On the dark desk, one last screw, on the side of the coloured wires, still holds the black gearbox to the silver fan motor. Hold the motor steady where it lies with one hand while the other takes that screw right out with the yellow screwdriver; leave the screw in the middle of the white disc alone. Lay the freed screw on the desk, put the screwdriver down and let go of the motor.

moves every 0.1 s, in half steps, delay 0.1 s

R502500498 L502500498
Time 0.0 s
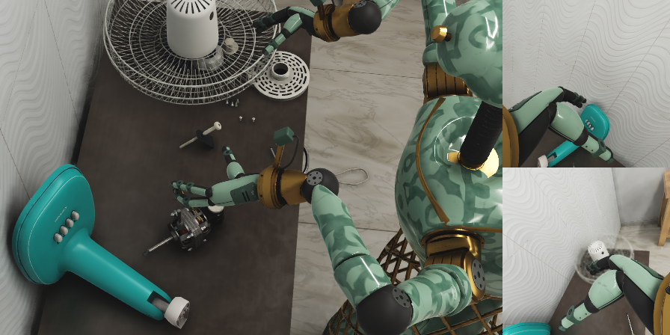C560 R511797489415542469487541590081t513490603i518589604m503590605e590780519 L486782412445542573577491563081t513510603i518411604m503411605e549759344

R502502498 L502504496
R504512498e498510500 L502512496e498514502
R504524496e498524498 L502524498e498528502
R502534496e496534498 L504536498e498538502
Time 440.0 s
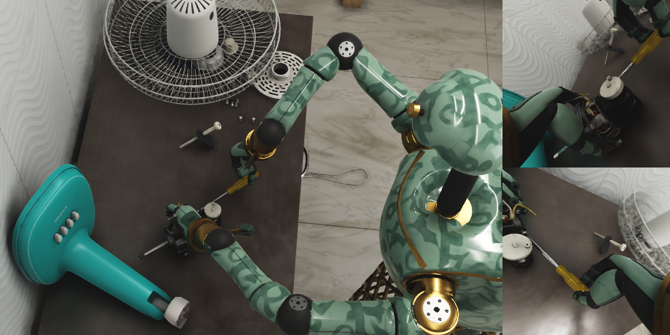C560 R506888468518592466442538572012t513526604i517550606m503551606e553819499 L475890438488599512560517422071t504501603i519416606m504419605e527838372

R498506504455500467500
R500506504459500469500
R500506502463498473500
R500506500467498477500t501512497m500497499
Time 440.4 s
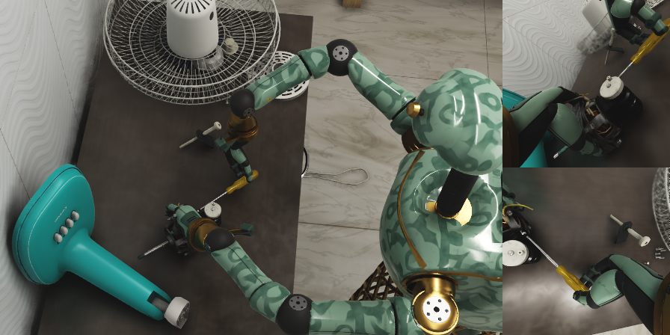C560 R506889468539568438457573553012t513526604i517550606m503551606e551828501 L475890438488599512560517422071t504501603i519416606m504419605e527838372

R500504498473500481500
R500504500480502485500
R502502500488500492500
hold
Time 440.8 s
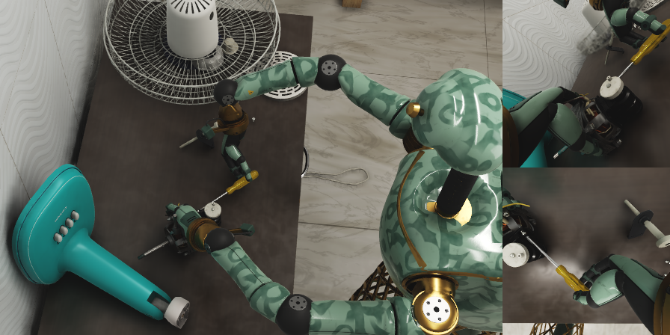C560 R506889468548547425469588535012t513526605i517550606m503550606e547835498 L475890438488599512560517422071t504501603i519416606m504419605e527838372

hold
hold
hold
R500500498
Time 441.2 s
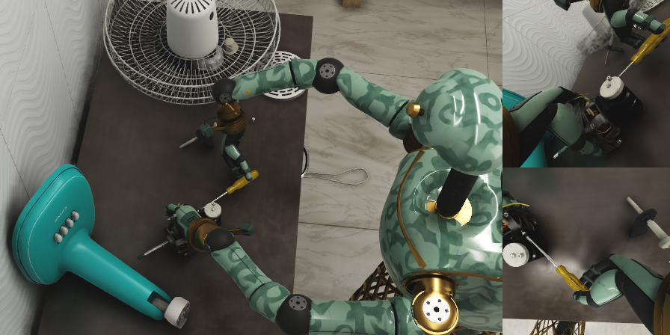C560 R506889468548545425470589533012t513526605i517550606m503550606e547836497 L475890438488599512560517422071t504501603i519416606m504419605e527838372

hold
R500502496
R500500496502500500500
R500498496512500506500
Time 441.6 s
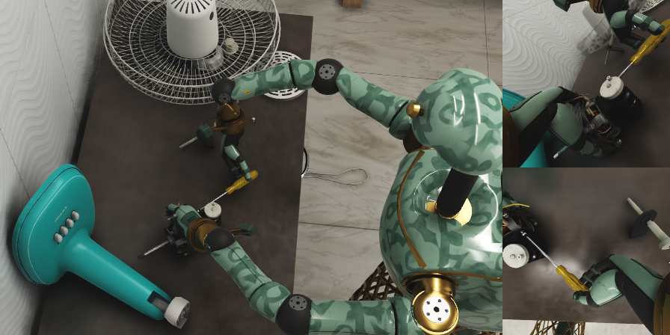C560 R505889468548545425470589534012t513526605i517550606m503550606e547836496 L475890438488599512560517422071t504501603i519416606m504419605e527838372

R502496496523500517500
R502492494533500525500
R504492494541500531500
R504492492549500538500
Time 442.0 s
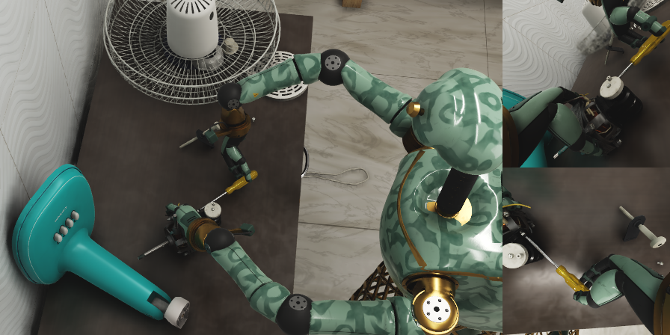C560 R505889468543561433461579547012t512526605i517551606m503551606e549830499 L475890438488599512560517422071t504501603i519416606m504419605e527838372

R506492490553500540500
R506492490555498540500
R506494490553498540500e491460468
R506494490549500540500
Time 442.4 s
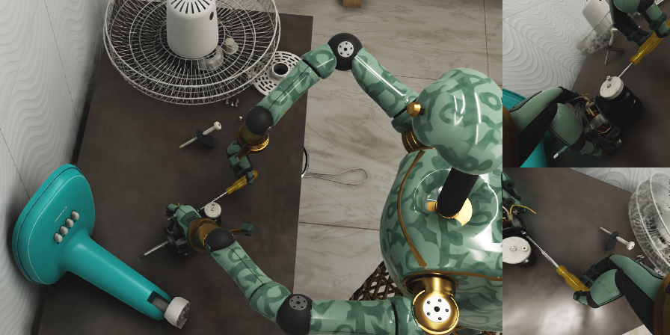C560 R506888468521591464442541571012t512526605i517551606m503551606e553818498 L475890438488599512560517422071t504501603i519416606m504419605e527838372

R506496490545500535500t502511496m500496497
R504498492537500527500
R502500494527500521500
R504500498514500512500
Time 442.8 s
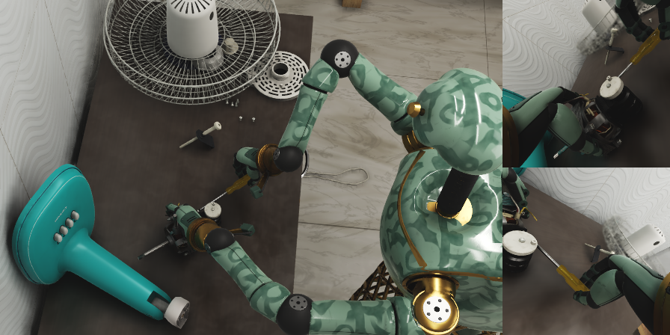C560 R506888467495600497436500577012t512526604i517551606m503551605e549813489 L475890438488599512560517422071t504501603i519416606m504419605e527838372

R504500502502500502500
R502500504492502494500
R502500504484502487500
R500502504475500479500
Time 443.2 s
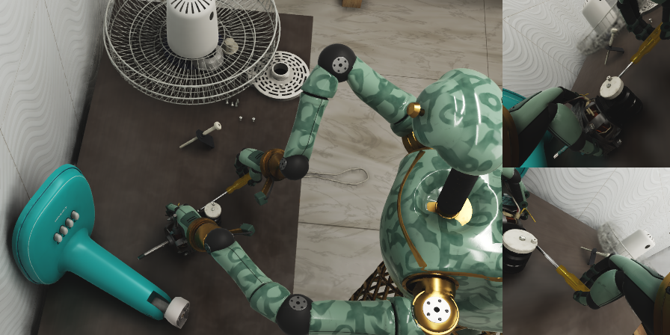C560 R506888468492600500437495577012t513526604i517550606m503550605e548812488 L475890438488599512560517422071t504501603i519416606m504419605e527838372

R498502506463500471500
R496502506455500467500t501511497i500492497m501498500
R496504506453500466500
R496504506453500466500
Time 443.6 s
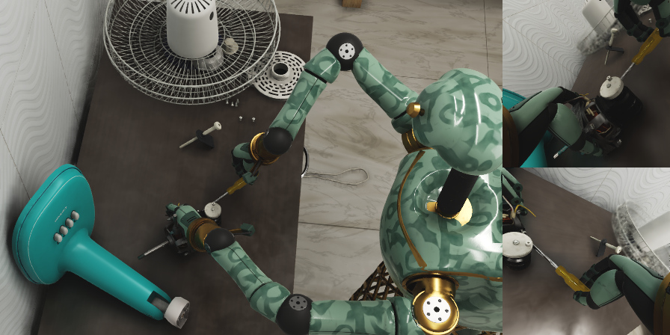C560 R506888468512596474439528574012t513526604i518550605m503550605e552815496 L475890438488599512560517422071t504501603i519416606m504419605e527838372

R496506504455500467500
R498508504457500467500
R500508502459500469500
R500506502461500473500m500497498
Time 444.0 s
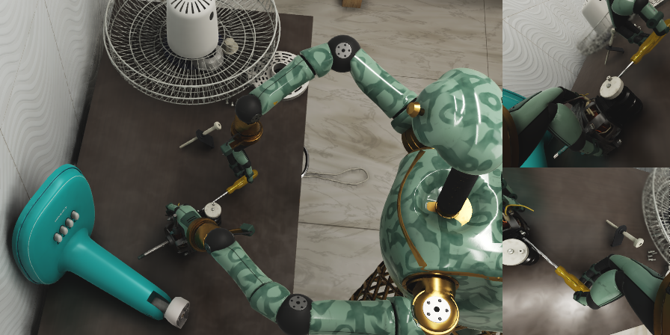C560 R506889469535575444452566558012t512526604i518550605m504551605e552824501 L475890438488599512560517422071t504501603i519416606m504419605e527838372

R500504500467500477500
R500504500475500481500
R500504500480500485500
R500502498488500492500
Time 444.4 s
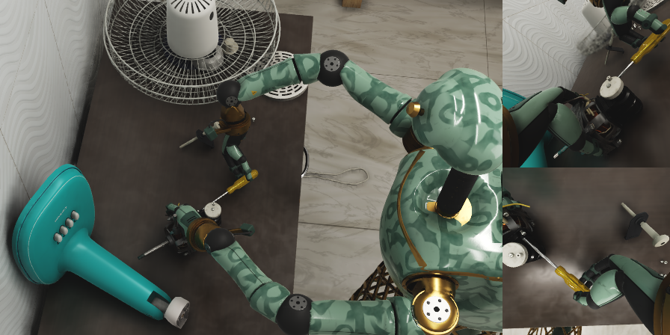C560 R506889469546551427466586539012t512526604i518550605m504550605e548833498 L475890438488599512560517422071t504501603i519416606m504419605e527838372

R500500496
R500500496
R500500496504500500500
R502498496512500506500
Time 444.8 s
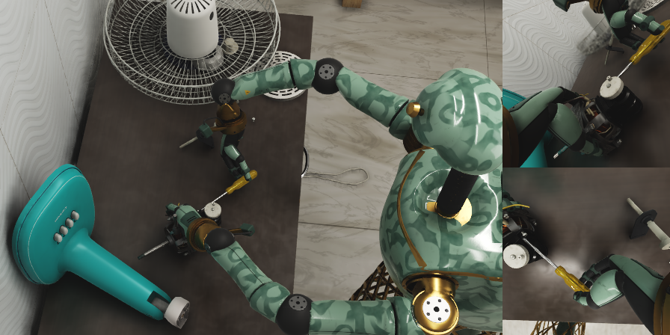C560 R505889468548545425470589534012t512526604i518550605m504550605e546835496 L475890438488599512560517422071t504501603i519416606m504419605e527838372

R502496496521500517500
R504494496533500525500
R506492496541500531500
R506492494549500536500
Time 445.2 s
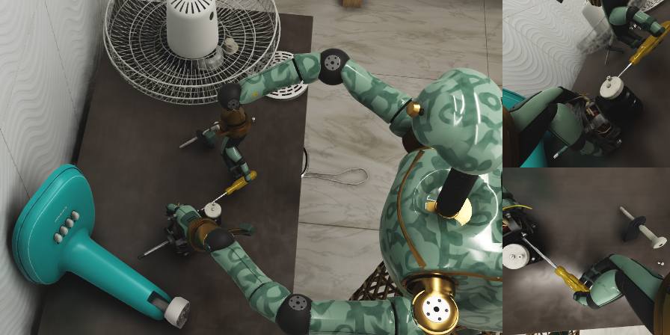C560 R505889468542561433460579547012t512526604i518550605m504550605e549829499 L475890438488599512560517422071t504501603i519416606m504419605e527838372

R506492492553500538500
R506492490553498540500
R508494490553498540500t503512496m500497499e491458464
R508496490551500538500
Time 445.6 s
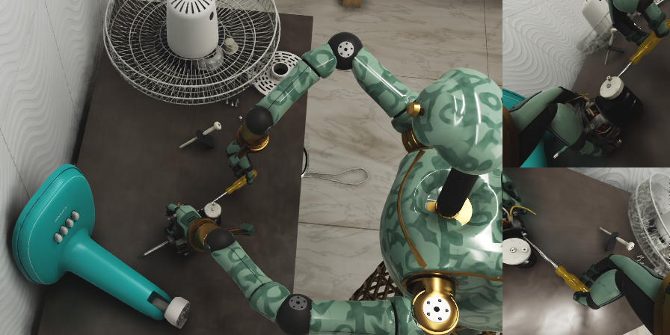C560 R505888468520591463442541571012t512526604i518550605m504550605e553816498 L475890438488599512560517422071t504501603i519416606m504419605e527838372

R506498490545500533500
R504498492535500527500
R504500494525500521500
R506500498514500510500
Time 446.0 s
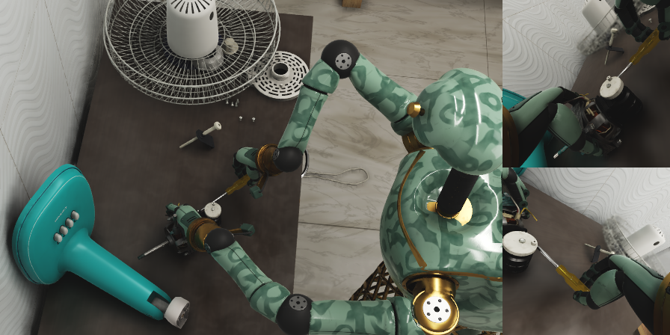C560 R506888467495600496436500577012t513526604i518550605m504550605e549811487 L475890438488599512560517422071t504501603i519416606m504419605e527838372

R506500502
R502500504494500494500
R500502504484500487500
R500502504473502479500
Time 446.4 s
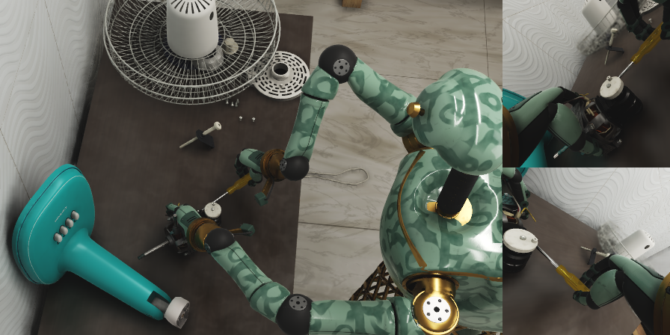C560 R506888468492600501436494577012t513526604i518550605m504550605e548810485 L475890438488599512560517422071t504501603i519416606m504419605e527838372

R498502506463502473500
R496502506455500469500
R496504506453500466500
R496504506453500466500
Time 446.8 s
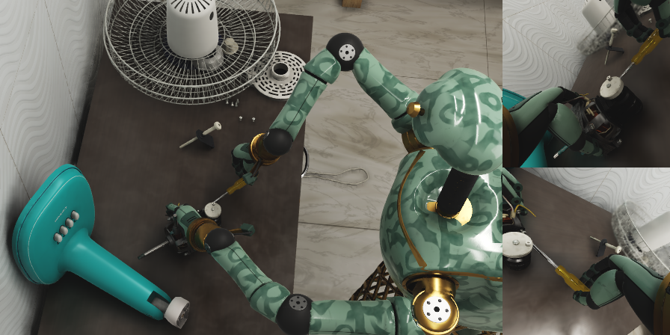C560 R506888468512596474439527575012t513526604i518550605m504550605e552813495 L475890438488599512560517422071t504501603i519416606m504419605e527838372

R496504506453500464500
R498506504457500467500
R500508502459500469500
R500506500461500473500
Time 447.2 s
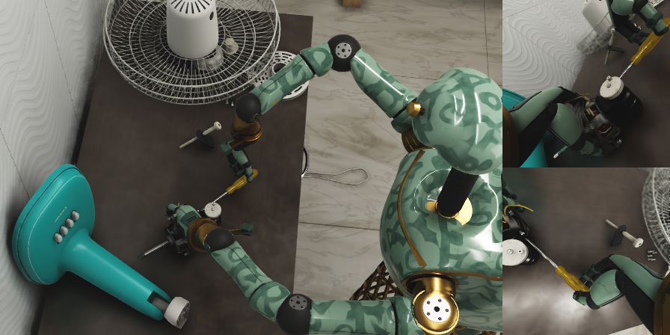C560 R506889469534575444452566558012t513526604i518550605m504550605e552823500 L475890438488599512560517422071t504501603i519416606m504419605e527838372

R500506500467500477500
R500504500475500481500t501511497
R500504498480500485500
R502502498488500492500
